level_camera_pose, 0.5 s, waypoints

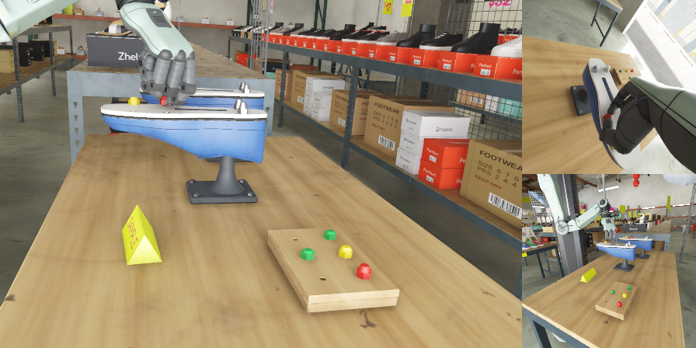R -164 135 845, -12 99 8, 80 14 -59, 2, tips 23 41 129, 24 71 132, 8 54 76, -14 51 68. Base. Camera 297, 2 29 96, 100 -6 0
R459534461488599508580514441002t500500500i500500500m500500500r500500500 B500500500

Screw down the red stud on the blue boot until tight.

R459533461486599499599514503007t500496500i499503500r500499501
